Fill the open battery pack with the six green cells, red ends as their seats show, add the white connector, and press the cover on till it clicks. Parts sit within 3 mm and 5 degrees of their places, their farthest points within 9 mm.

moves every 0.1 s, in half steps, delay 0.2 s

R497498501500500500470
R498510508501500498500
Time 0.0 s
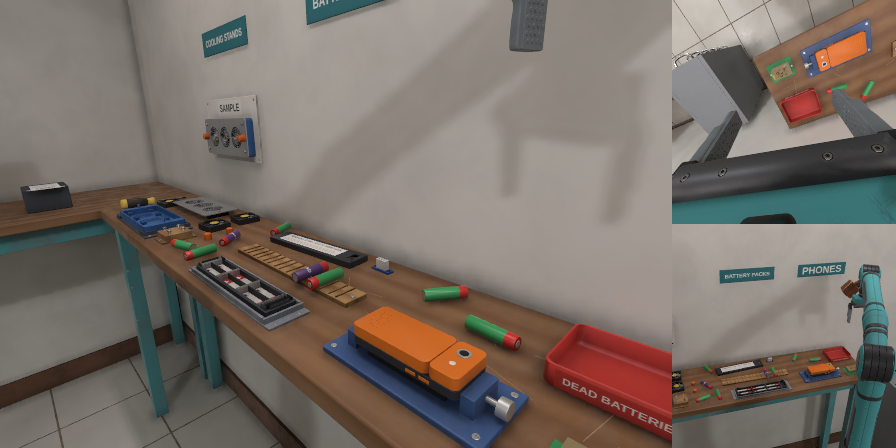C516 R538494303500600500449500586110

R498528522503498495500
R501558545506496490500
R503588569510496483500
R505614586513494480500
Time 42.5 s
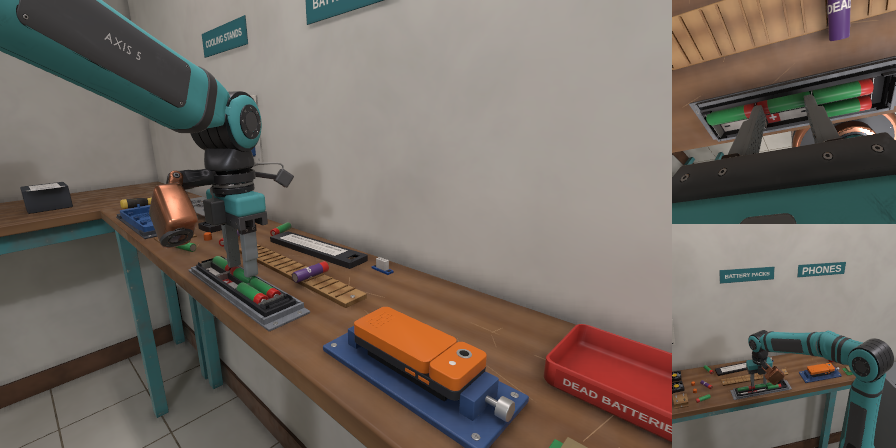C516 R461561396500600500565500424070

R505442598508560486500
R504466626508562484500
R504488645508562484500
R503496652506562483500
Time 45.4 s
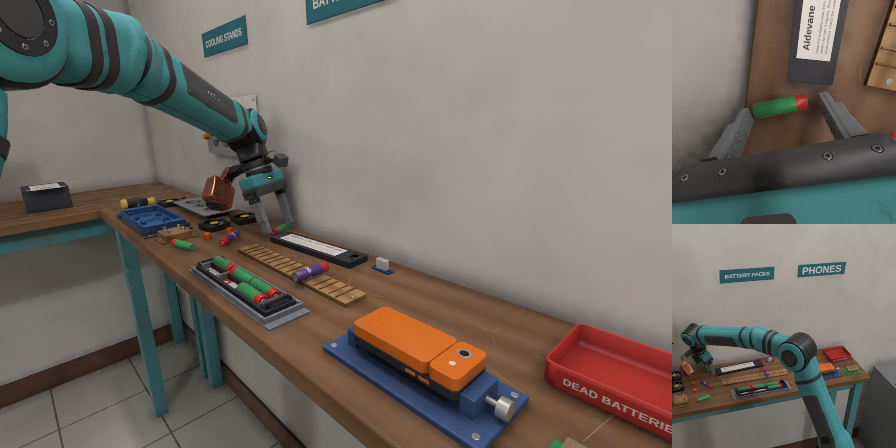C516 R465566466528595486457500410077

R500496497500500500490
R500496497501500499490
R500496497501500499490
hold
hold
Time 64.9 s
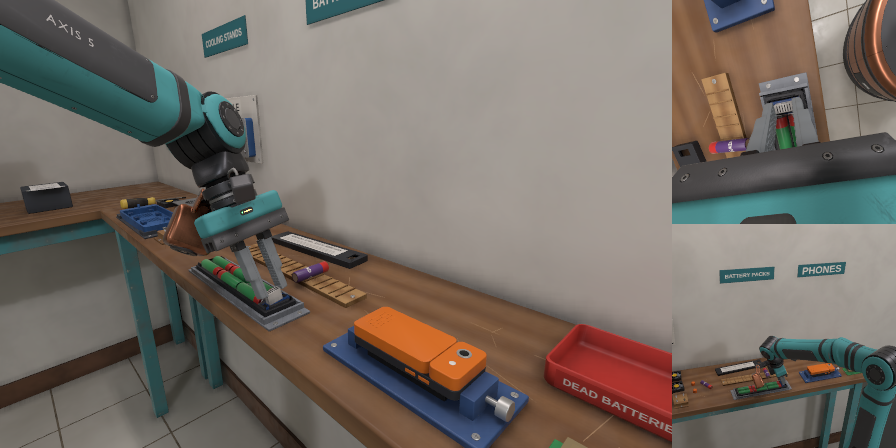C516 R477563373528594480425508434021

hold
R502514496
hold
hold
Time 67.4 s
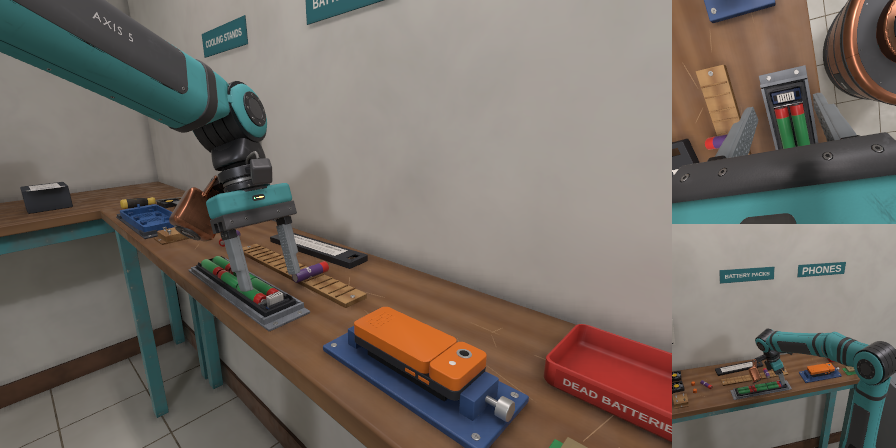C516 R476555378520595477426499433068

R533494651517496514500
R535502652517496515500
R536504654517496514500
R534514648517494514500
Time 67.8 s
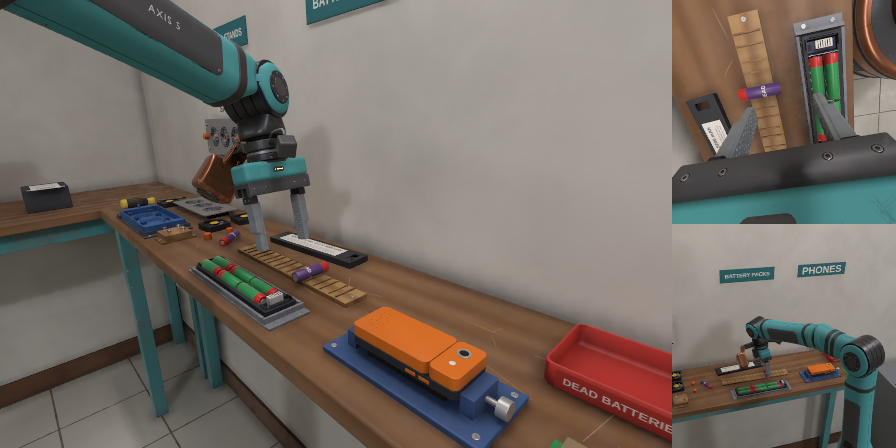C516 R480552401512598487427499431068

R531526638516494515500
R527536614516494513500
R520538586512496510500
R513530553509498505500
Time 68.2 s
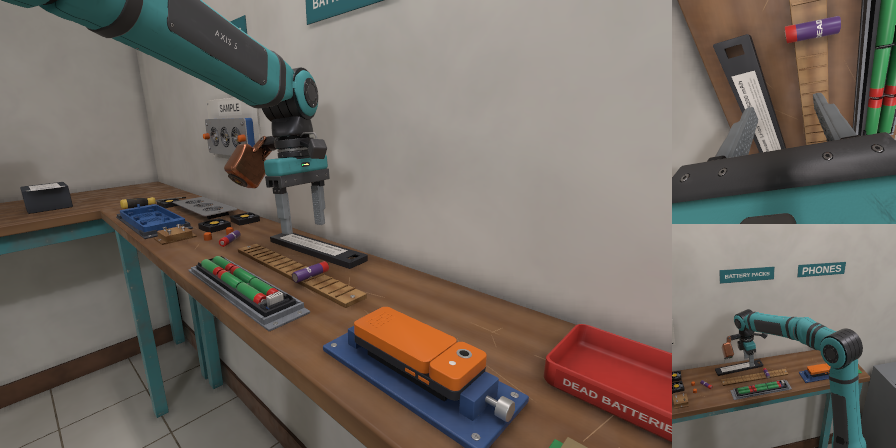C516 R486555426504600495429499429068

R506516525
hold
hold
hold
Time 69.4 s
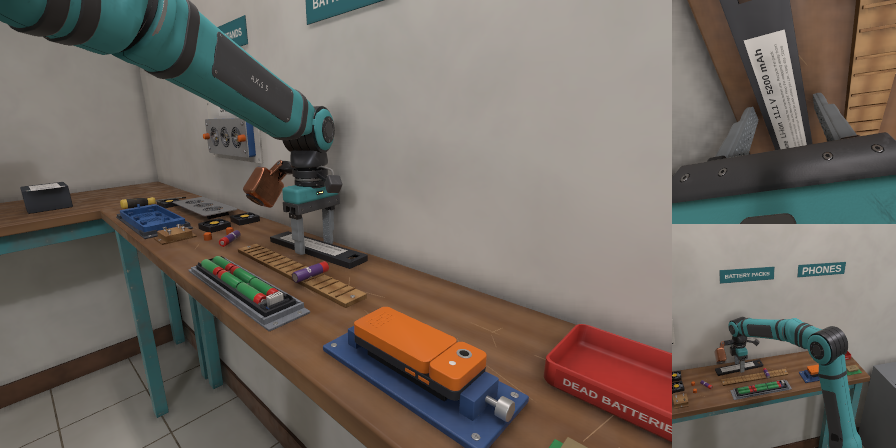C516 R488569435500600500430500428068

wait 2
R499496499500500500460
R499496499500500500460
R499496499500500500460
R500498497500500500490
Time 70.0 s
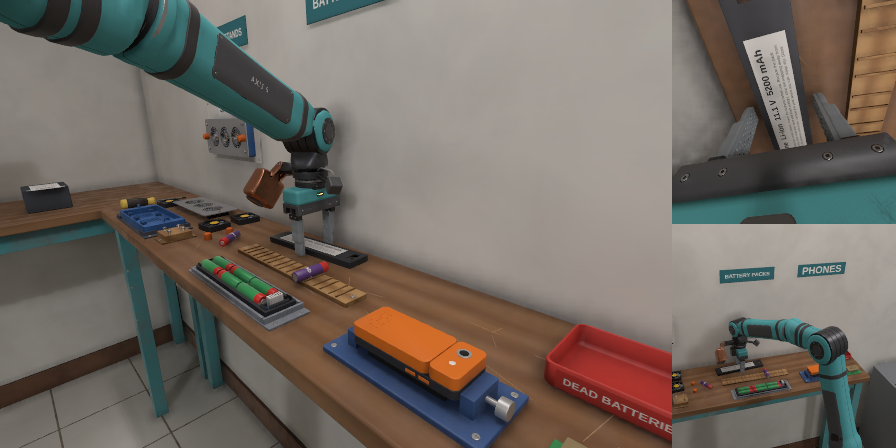C516 R488569435500600500430500428052

R500498497500500500490
R500498497500500500490
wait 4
R500474497
R497450494500502500500
R483418474
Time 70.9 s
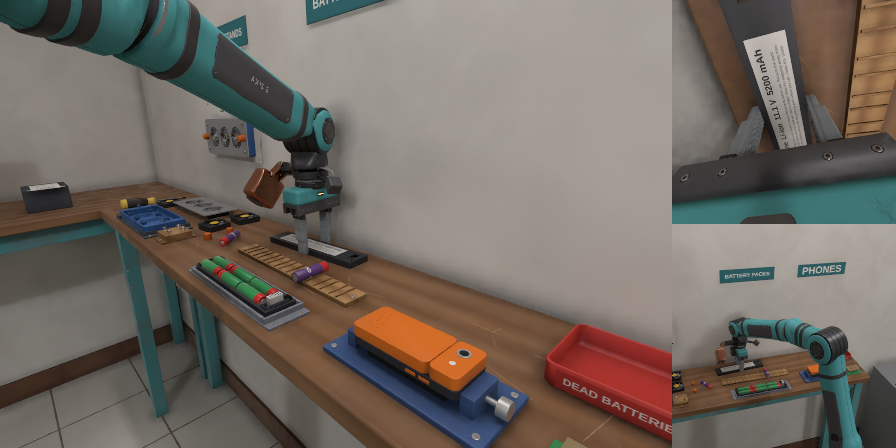C516 R488567435500600499430500428051

R467404449501506501500
R442422413500506500500
R427452387500506500500
R416480369500506500500
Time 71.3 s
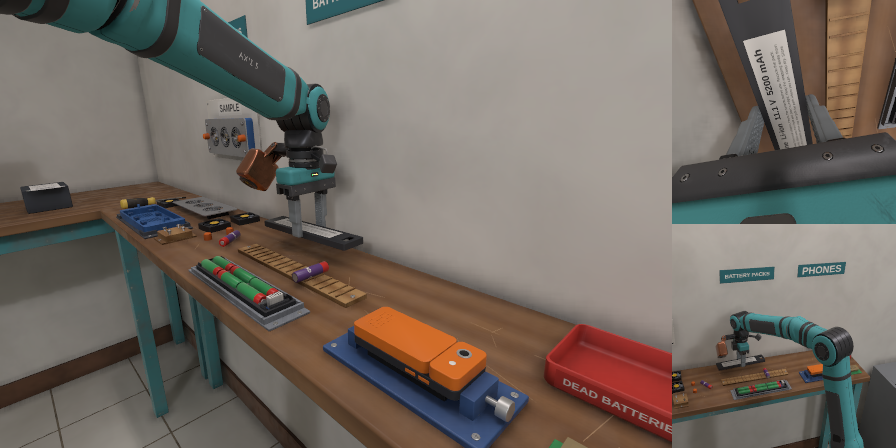C516 R482554426500600500428500430051

R411494362500506500500
R413508365500506500500
R419518375500506500500
R435524399
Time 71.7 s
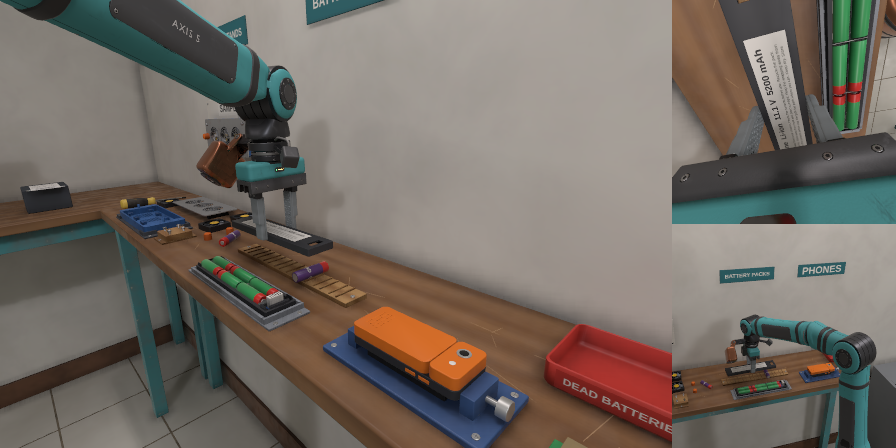C516 R468554404501600500426501433051

R452524427
R473518458499502501500
hold
R497502492
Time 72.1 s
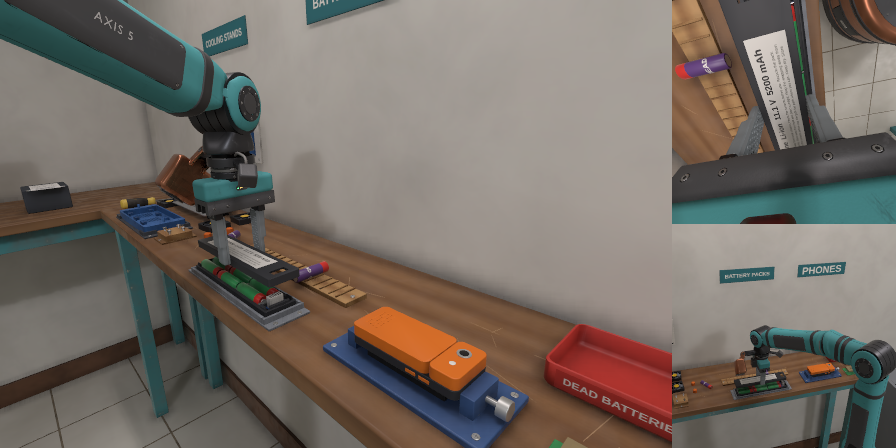C516 R460558393500600500425500434051

R498498496
hold
hold
R498512499
R498526499
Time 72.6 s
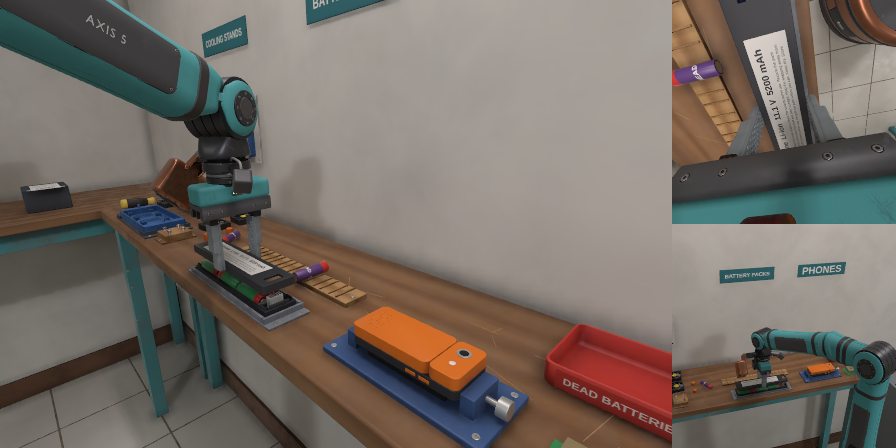C516 R460558393500600500425500434051

R498536499
R498536499
R500534497
R500532497
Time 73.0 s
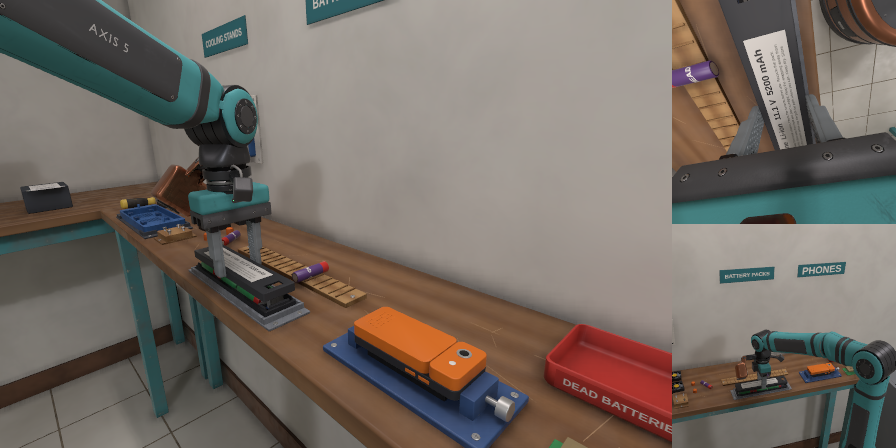C516 R460563393500600500425500434051

R500524497
hold
hold
hold
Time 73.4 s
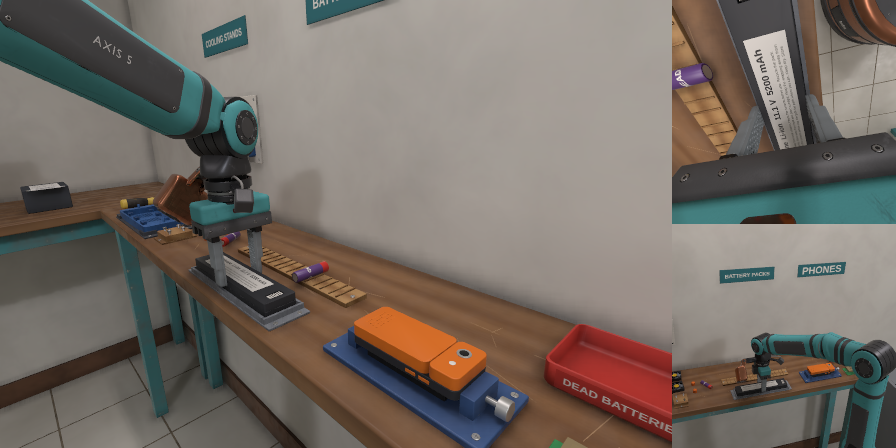C516 R460565393500600500425500434051

R500510497
R500498497
R500494497
hold
hold
hold
R498494499500500500519
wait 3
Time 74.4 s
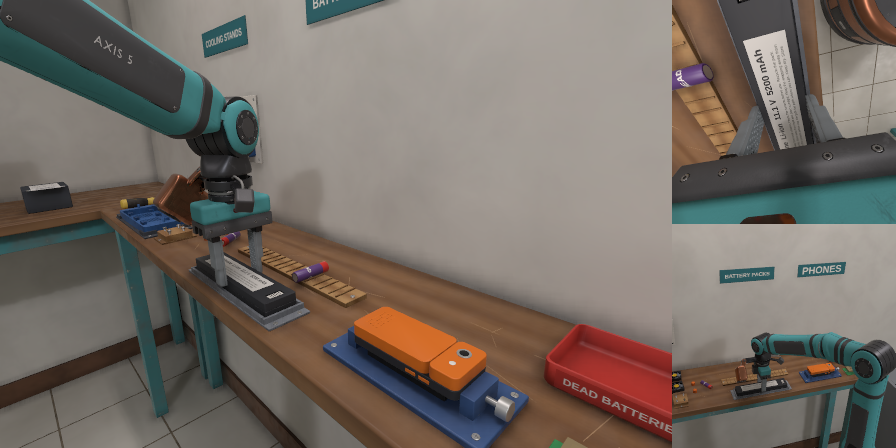C516 R460564393500600500425500434066

R500486497
R500466497
R500434497
R500404497
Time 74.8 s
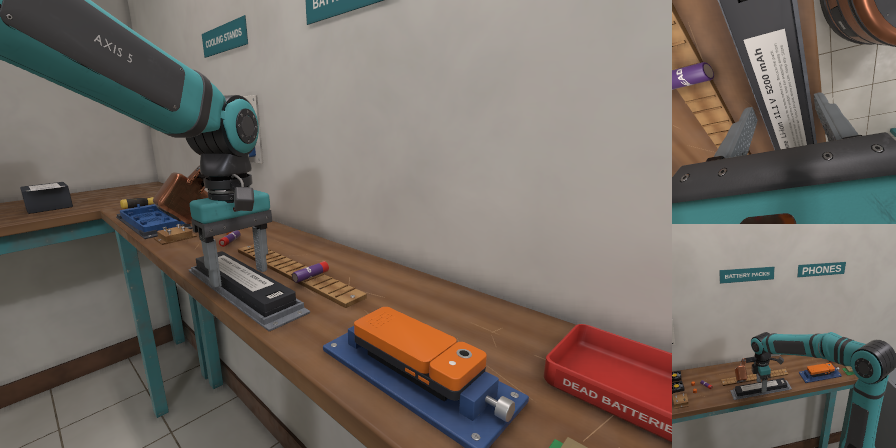C516 R460563393500600500425500434070

R500394497
R498406496
R498434496
R498462499
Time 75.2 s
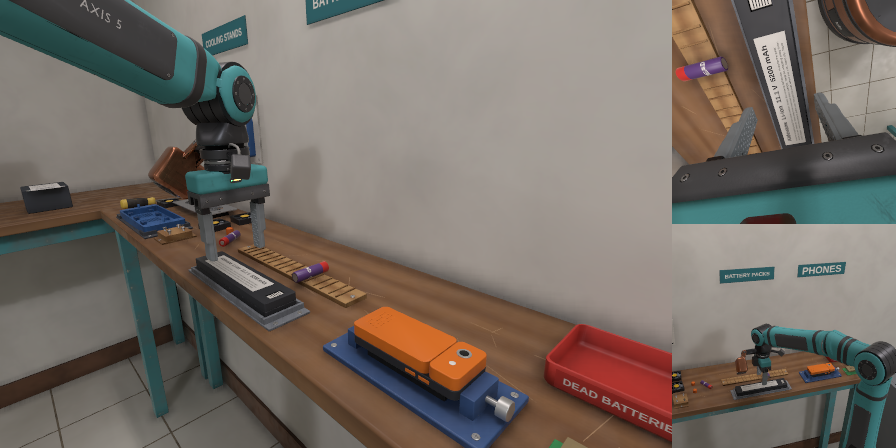C516 R460549393500600500425500434070

hold
hold
hold
hold
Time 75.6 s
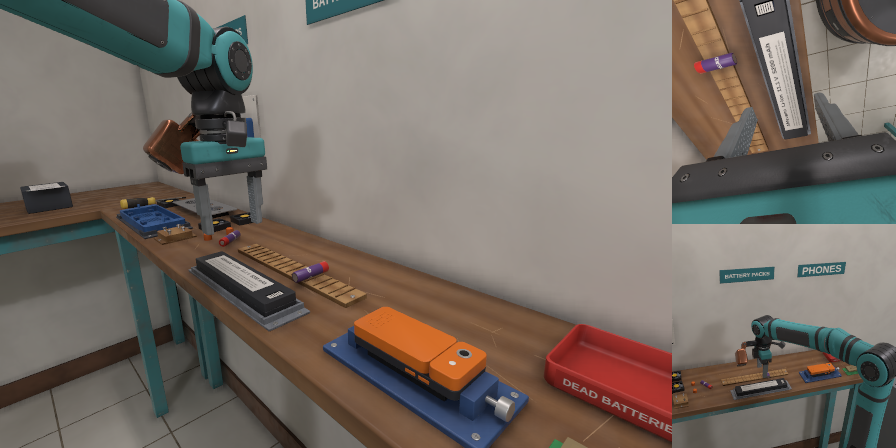C516 R460543393500600500425500434070

hold
hold
hold
hold
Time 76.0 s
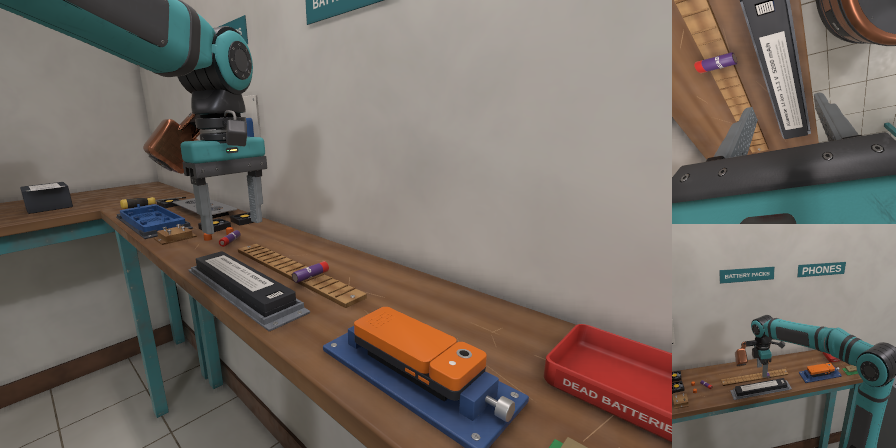C516 R460543393500600500425500434070

hold
hold
hold
hold
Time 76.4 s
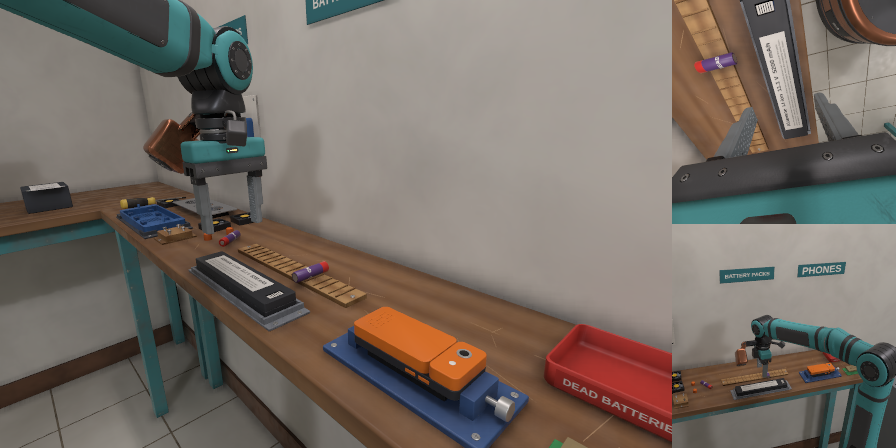C516 R460543393500600500425500434070

done
